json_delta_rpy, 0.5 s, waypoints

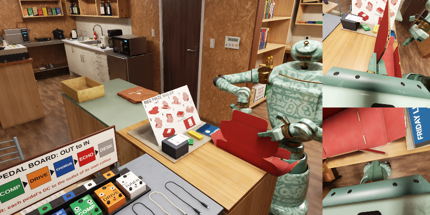R 397 -173 83, 21 17 -96, 10 -98 -15, 0. L 581 72 204, 9 -86 -51, -99 -10 0, 3. Base. Camera 1557 582 814, -53 -74 -42, -81 59 -2

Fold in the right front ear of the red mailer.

{"right": {"position": {"x": -5.0, "y": 5.5, "z": -39.7}, "rotation": {"roll": 0.0, "pitch": 0.1, "yaw": 0.0}}, "left": {"position": {"x": -0.2, "y": -0.5, "z": -6.4}, "rotation": {"roll": 0.1, "pitch": 0.6, "yaw": 0.0}, "grip": 0.00}, "base": {"forward": 0.1, "left": -0.1, "turn_left": 0.0}}
